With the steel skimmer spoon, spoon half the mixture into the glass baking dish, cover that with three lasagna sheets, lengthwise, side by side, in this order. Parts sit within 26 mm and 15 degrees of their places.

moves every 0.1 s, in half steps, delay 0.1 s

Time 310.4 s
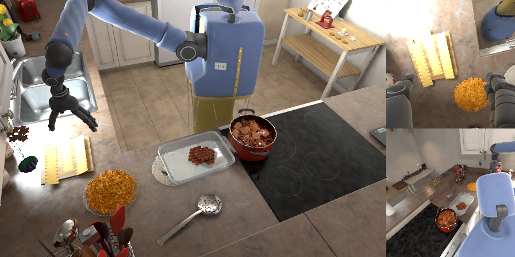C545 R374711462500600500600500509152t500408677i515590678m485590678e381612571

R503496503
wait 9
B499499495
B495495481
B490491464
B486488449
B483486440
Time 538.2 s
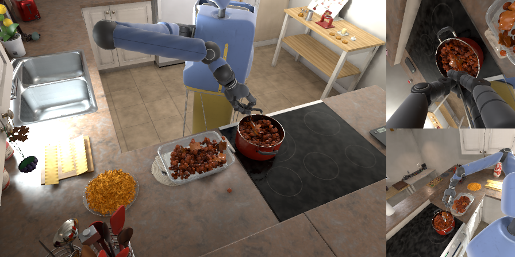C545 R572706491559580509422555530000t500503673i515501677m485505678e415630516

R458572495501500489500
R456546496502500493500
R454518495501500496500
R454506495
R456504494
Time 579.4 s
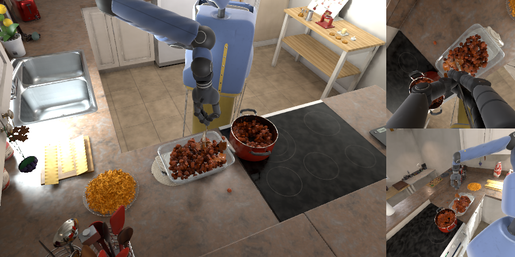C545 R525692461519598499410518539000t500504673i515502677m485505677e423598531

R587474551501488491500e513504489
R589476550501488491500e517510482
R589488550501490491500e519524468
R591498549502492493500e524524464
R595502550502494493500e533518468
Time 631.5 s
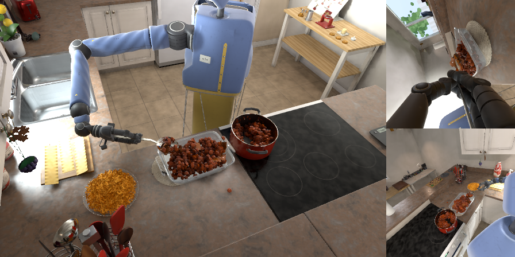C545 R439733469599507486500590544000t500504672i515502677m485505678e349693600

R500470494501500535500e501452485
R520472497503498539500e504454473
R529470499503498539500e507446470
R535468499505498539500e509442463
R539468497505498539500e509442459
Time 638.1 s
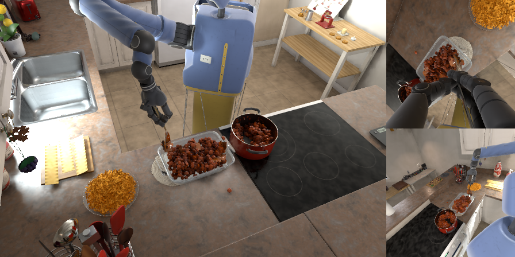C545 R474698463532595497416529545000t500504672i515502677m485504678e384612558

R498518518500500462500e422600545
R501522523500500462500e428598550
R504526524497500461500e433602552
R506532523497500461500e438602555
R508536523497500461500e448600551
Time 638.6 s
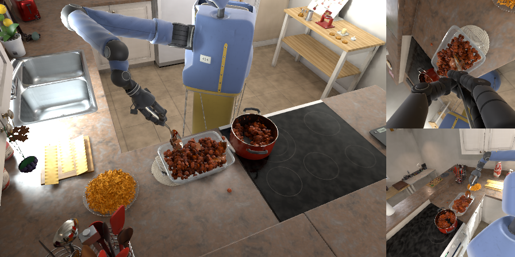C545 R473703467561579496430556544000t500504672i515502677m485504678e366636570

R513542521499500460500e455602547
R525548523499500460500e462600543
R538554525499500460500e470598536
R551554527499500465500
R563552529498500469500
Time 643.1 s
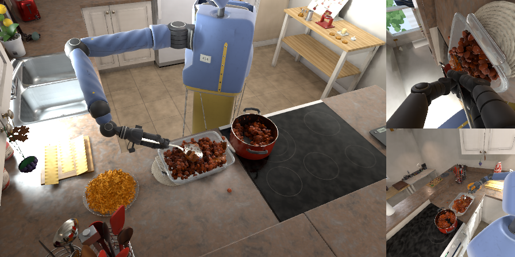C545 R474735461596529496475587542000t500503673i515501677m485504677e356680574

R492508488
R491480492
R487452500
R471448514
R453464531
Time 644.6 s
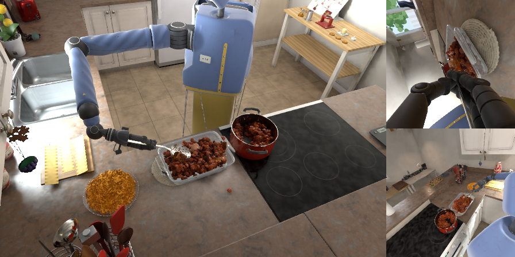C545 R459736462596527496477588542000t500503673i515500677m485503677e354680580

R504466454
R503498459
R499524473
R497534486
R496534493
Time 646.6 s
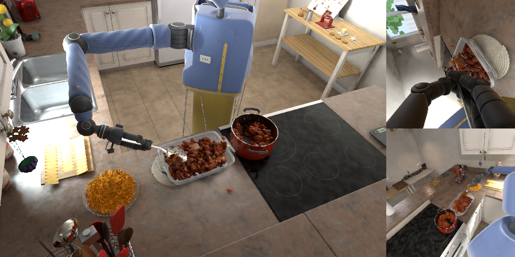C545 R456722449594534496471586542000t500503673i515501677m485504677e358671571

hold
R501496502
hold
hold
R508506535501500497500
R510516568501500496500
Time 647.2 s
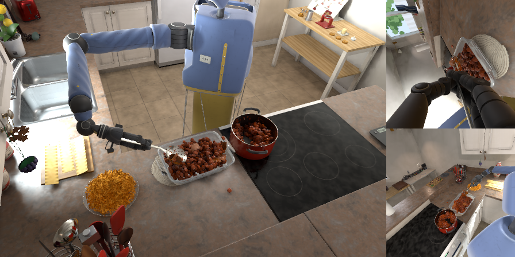C545 R456722449594534496471586542000t500503673i515501677m485504677e358670571

R509520590499500496500e471518571
R510522592499500496500e476514572
R509526577501500496500
R507532559501498496500
R502538531
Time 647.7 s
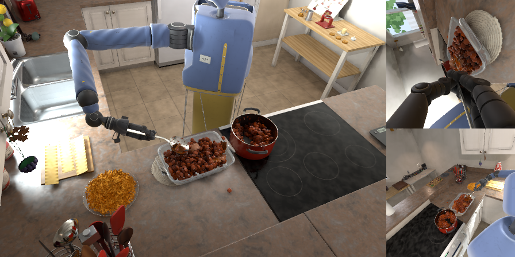C545 R458729471595531495474587542000t500503673i515501677m485504677e351675588

R496540508
R494534496
R492528494
R492510494
R493490492
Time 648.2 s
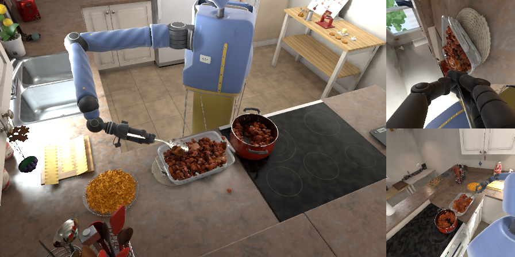C545 R456737472596528497476588542000t500503673i515501677m485503677e351678589

R509468489
R528452484
R557460476
R583478470
R594490466e517502439
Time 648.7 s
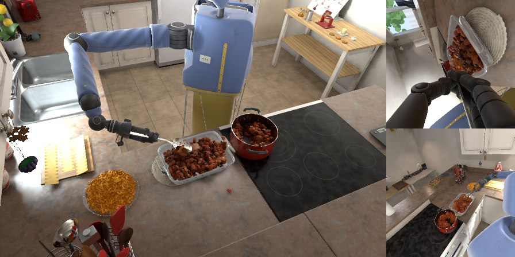C545 R464730467595530497474587542000t500503673i515501677m485504677e352677585

R594492466
R592490467
R589494470
R569504474
R547518482
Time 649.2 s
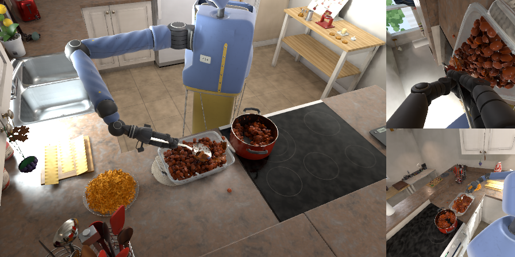C545 R489730457595530497474587542000t500503673i515501677m485504677e360679565

R520530489
R501536497
R489530499500502500500
R485524499
R485508499
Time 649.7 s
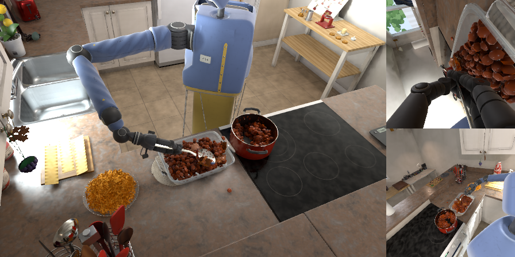C545 R489737455596528496476588542000t500503673i515500677m485503677e361683563

R489488499e497482505
R501466510
R517452526
R538460550
R553476569
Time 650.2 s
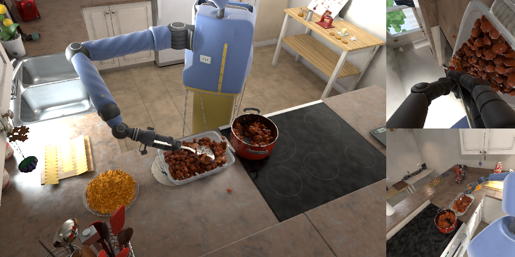C545 R490731458595530496475587542000t500503673i515501677m485504677e360680566

R556492572
R548500562
R530516538e497510510
R510530516e498508501
R496538501
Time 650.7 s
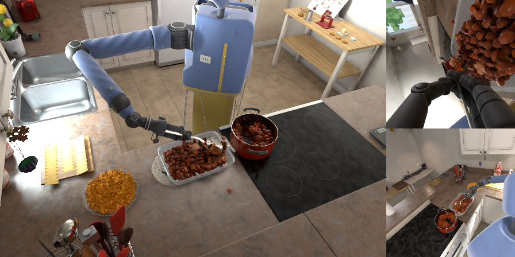C545 R501732473595530495474587542000t500503673i515501677m485504677e357681571

R490534497
R489522498
R489504498500500506500
R497470499
R505436503499500511500
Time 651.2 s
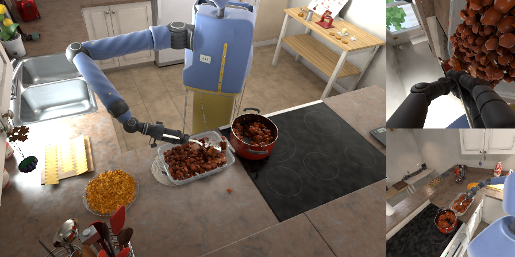C545 R498736472596528496476588542000t500503673i515500677m485503677e357684571

R510420505500500513500
R509426508
R506456506499500504500
hold
hold
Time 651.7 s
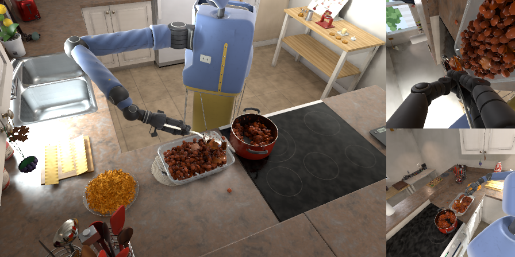C545 R499722473594534496471586542000t500503673i515501677m485504677e357676573

hold
hold
hold
R514466516e497488510
R527438535499502498500e491480524
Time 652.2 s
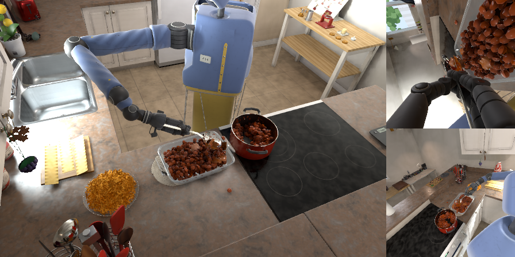C545 R499721473594534496471586542000t500503673i515501677m485504677e357676572

R539434565497504499500
R546452586497504499500
R556464595497504499500
R566476588497504499500e490498527
R584490567499504496500
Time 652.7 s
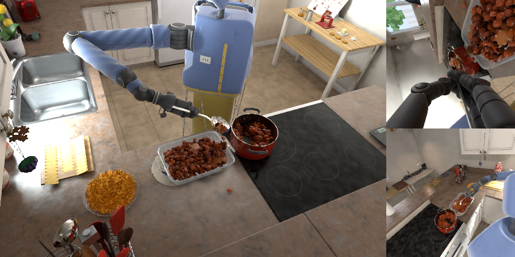C545 R511708492594534492473587541000t500503673i515501677m485504677e354672581

R601502548500502494500
R606512534500502494500
R609516529500502494500e529520425
R609520529499502492500e539524417
R604526526499504492500
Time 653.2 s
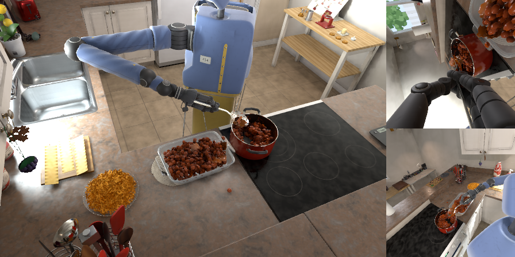C545 R537711503595530489477588542000t500503673i515501677m485504677e359674567

R580542519
R553562514500502494500
R528574507e511564483
R511576502498500494500e502558499
R503564501
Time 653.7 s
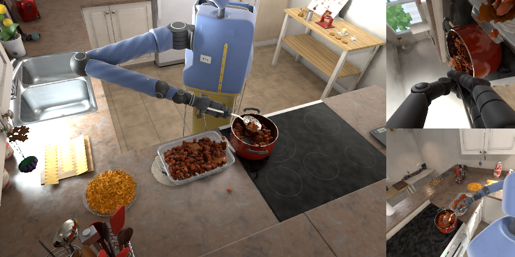C545 R552727506596525487483589542000t500503673i515501677m485504677e368689551

R503550501
R501536502
R501528502
R501516502500500500500
hold
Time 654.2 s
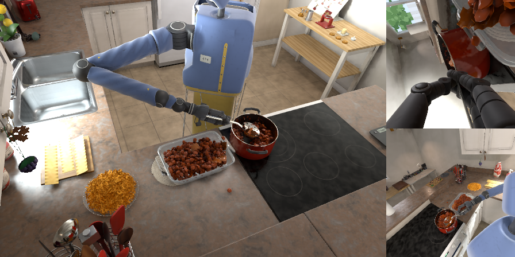C545 R552736506596523487484590541000t500503673i515501677m485504677e368696552

R503500503
hold
hold
Rt500512493i500488494m500488494
Rt500504498i500496498m500496498
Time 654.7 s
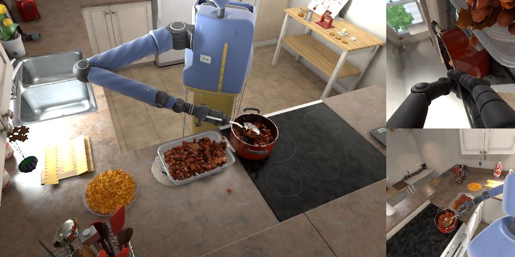C545 R552737506596523487485590541000t500503673i515501677m485504677e368697552

Rt500499500i500501500m500501500
Rt500498500i500502500m500502500
Rt500496500i500503500m500503500
Rt500493501i500506500m500506500
Rt500481503i500516501m500517501
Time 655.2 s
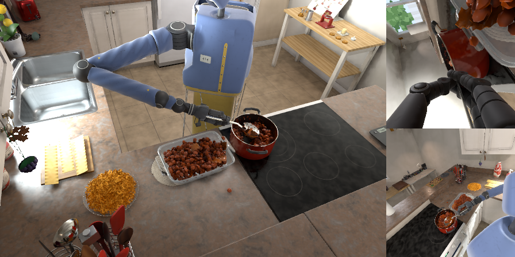C545 R552737506596523487485590541000t500502672i515501676m485504677e368697552

Rt500473504i500524502m500530501
Rt500466505i500533502m500534501
Rt500475503i500529501m500534500
Rt500487501i500516500m500517500
Ri500503500m500501501
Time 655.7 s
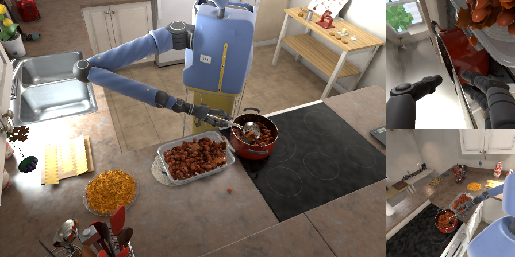C545 R552737507596523487484590541047t500468676i515536678m485539677e368697552

Ri500496500m500493501
Rm500492501
hold
Rt500501500i500498500m500497500
hold
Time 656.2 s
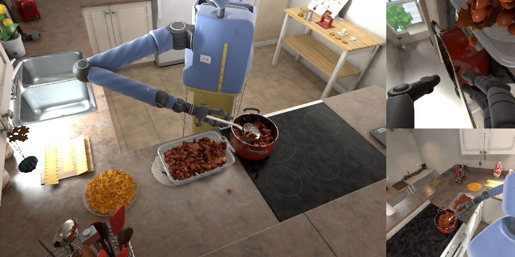C545 R552737507596523487484590541046t500465676i515534678m485534678e368696552

hold
hold
hold
hold
hold
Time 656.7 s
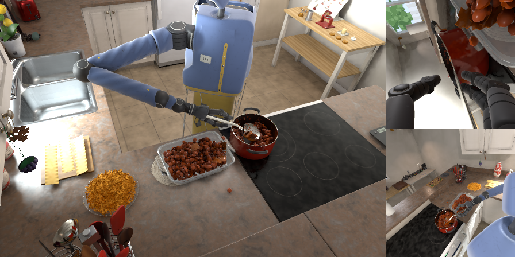C545 R552737507596523487484590541044t500466676i515533678m485533678e368696552

R502500499
hold
hold
hold
hold
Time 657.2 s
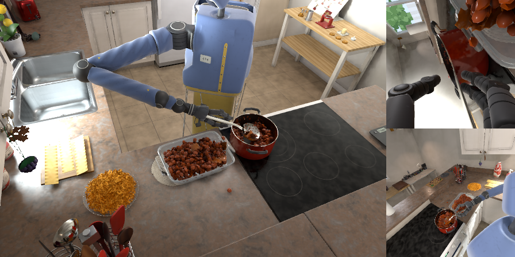C545 R552737506596523487484590541044t500466676i515533678m485533678e368696552

hold
hold
hold
hold
hold
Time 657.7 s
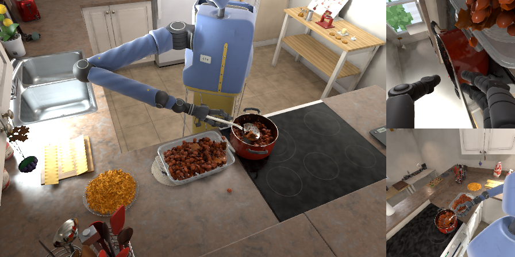C545 R552737506596523487484590541044t500466676i515533678m485533678e368696552

hold
hold
hold
hold
hold
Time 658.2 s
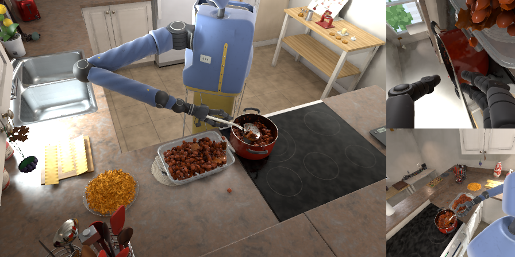C545 R552737506596523487484590541044t500466676i515533678m485533678e368696552

hold
hold
hold
hold
hold
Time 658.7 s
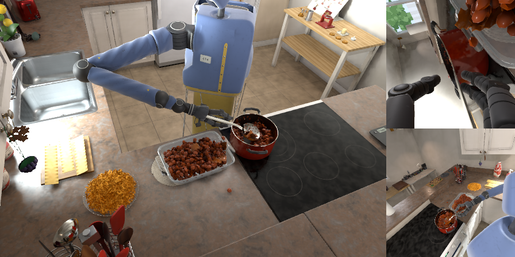C545 R552737506596523487484590541044t500466676i515533678m485533678e368696552

hold
hold
hold
hold
hold
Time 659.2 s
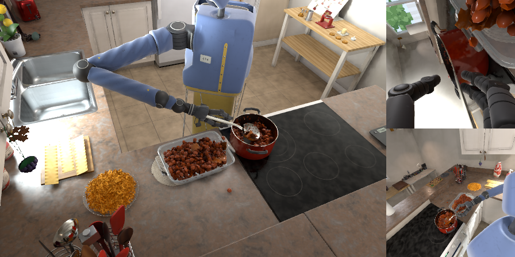C545 R552737506596523487484590541044t500466676i515533678m485533678e368696552

hold
hold
hold
hold
hold
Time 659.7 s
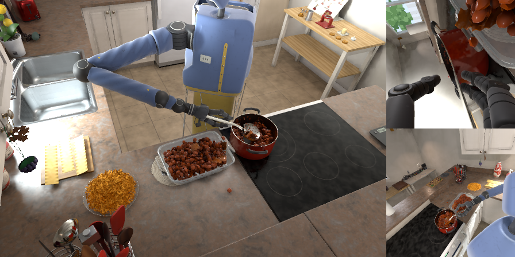C545 R552737506596523487484590541044t500466676i515533678m485533678e368696552

hold
hold
hold
R487494504t500497500i500503500m500503500
R470490506t500488500i500512500m500511500
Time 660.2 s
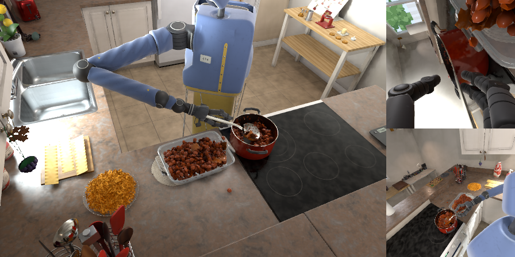C545 R551737506596524487484590541045t500465676i515533678m485533678e367696553

R460488507t500487500i500513500m500513500
R463490508e472484548
R466490505i500505500e473482545
R472490505
R484494503
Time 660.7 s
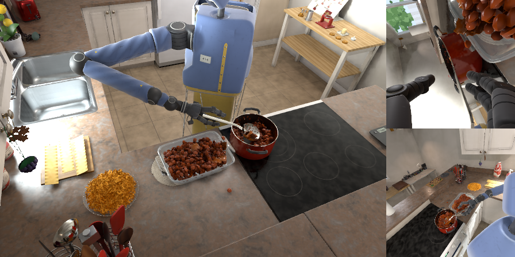C545 R541735508596523487484590541070t500453676i515546678m485546678e362693562

hold
hold
hold
hold
hold
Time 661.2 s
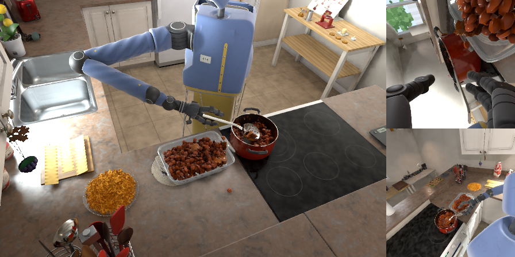C545 R540734508596523487484590541071t500453676i515546678m485546678e361692565

hold
hold
hold
R471494508t500506500i500493500m500493500
R441488512t500512500i500488500m500488500
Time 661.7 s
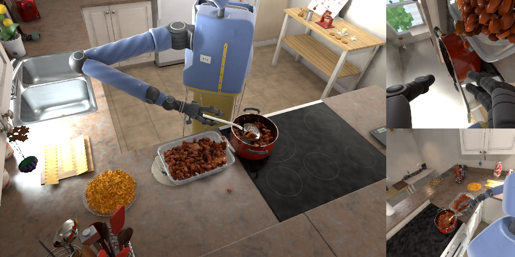C545 R539734508596523487484590541071t500453676i515546678m485546678e361692565

R421484516i500488500m500488500
R421484516t500503501i500499500m500499500e465476596
R420484514t500506499i500495499m500495499e470474597
R427484508501500504500t500503500i500496500m500497500
R453476491507500515500t500505500m500495500
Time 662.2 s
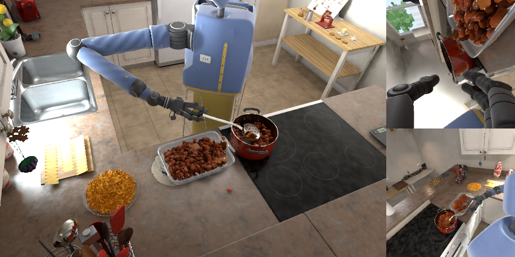C545 R518731512596524487484590541048t500465676i515535678m485535678e352687588

R485466469512498523500t500502500i500499500m500499500
R510462454515498531500t500511497i500492498m500492498
R522466452516500535500t500501500i500498500m500498500
R528474459514500535500t500504500i500496500m500496500e536428407
R532486464514500535500t500495502i500502501m500502501e543424403
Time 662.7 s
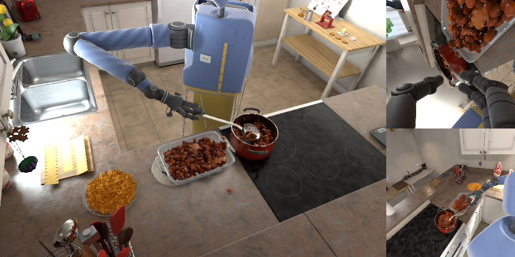C545 R516724502588547491464578551034t500472675i515529677m485529677e353675582

R533496468514502535500e551426402
R533502468514502535500e560428402
R535502467514500535500e569426398
R536504469513500533500i500501500e575424405
R536504469513502533500e585424408
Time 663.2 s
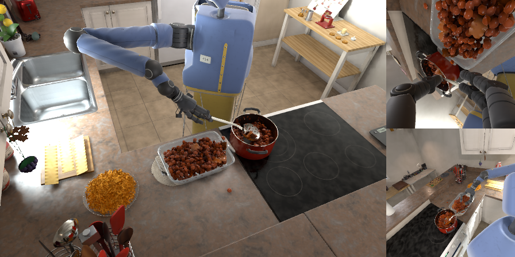C545 R524725492568574500442554561039t500468677i515530678m485530678e373651549

R536506469516502535500e593430407
R536506469516500535500e601430411
R538508470514500535500e610436412
R544514479514500535500e615440417
R550522492514500535500
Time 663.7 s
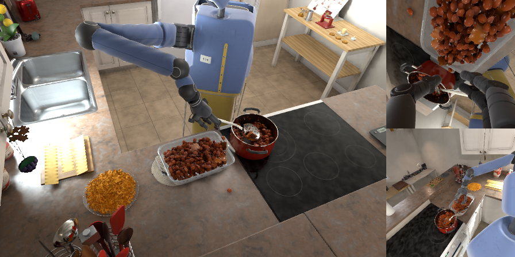C545 R532728485545589510431527567040t500468677i515531678m485530678e394636530

R556534509513500533500
R560544522513500533500
R555542524512500528500
R545532521507500521500
R523518513504500511500
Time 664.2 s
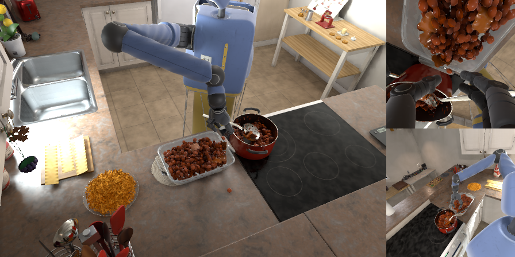C545 R545738488519596522427499569040t500468677i515531678m485530678e427627510

hold
R501498504
hold
hold
hold
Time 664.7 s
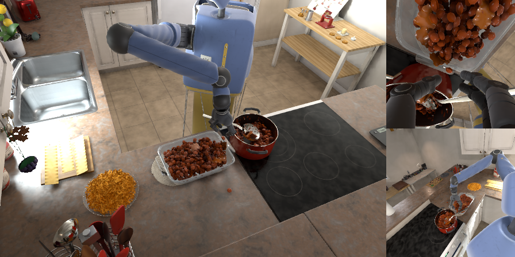C545 R546739489516596523427496569040t500468677i515531678m485530678e433627507

R504498501
R504498501
hold
hold
hold
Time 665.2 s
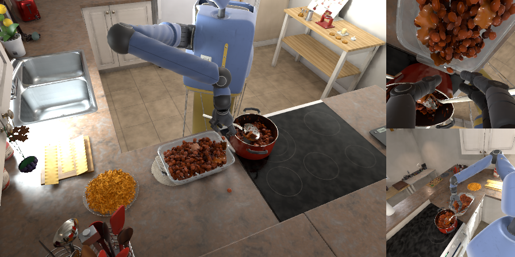C545 R547739489516596523427496569040t500468677i515531678m485530678e434627507

R506522504
R511542507e510524486
R511544507
R508530504
R503526503
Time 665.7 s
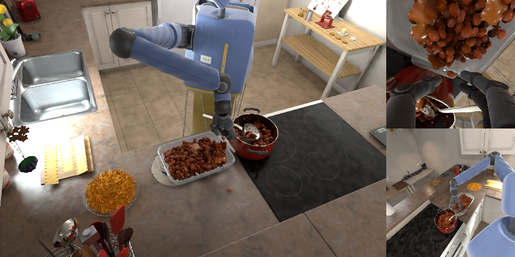C545 R548748490516596523427496569040t500468677i515531678m485530678e436631504

R503524503
R503514503
hold
hold
Rt500504500i500495500m500496500
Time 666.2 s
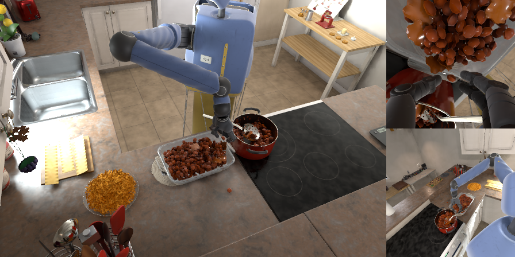C545 R548751490517596523427496569039t500469676i515531678m485530678e436634504

hold
Rt500504500i500495500m500496500
Rt500504500i500495500m500496500
Rt500504500i500495500m500496500
Rt500504500i500495500m500496500
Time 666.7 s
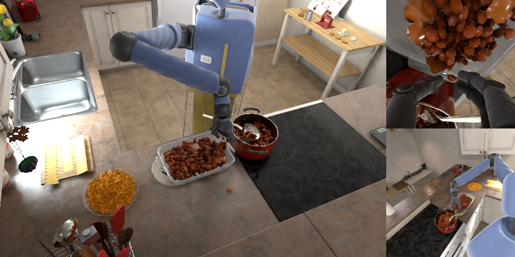C545 R549751490517596523427497569029t500473676i515524678m485525678e435634504

Rt500504500i500495500m500496500
Rt500504500i500495500m500496500
Ri500495500m500496500
Rt500504500i500495500m500496500
Ri500495500m500496500
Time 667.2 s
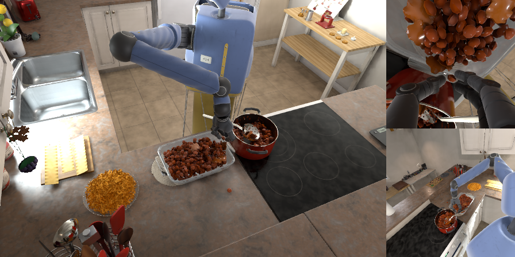C545 R548751490517596523427496569017t500478676i515517678m485519678e436634503

Rt500503501i500495500m500496500
Rt500503501i500495500m500496500
Rt500504500i500495500m500496500
Rt500505500i500495500m500496500
Rt500505500i500495500m500496500
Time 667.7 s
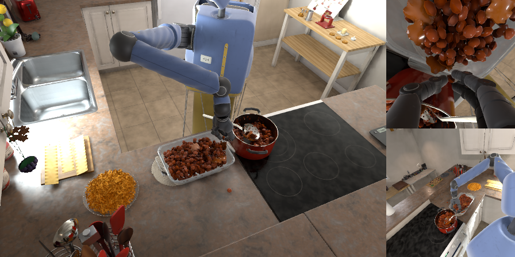C545 R548751490517596523427496569006t500483676i515510678m485513678e436634503

Rt500504500i500495500m500496500
Rt500505500i500495500m500496500
Rt500505500i500495500m500495500
Rt500505500m500495500
Rt500506499m500494499
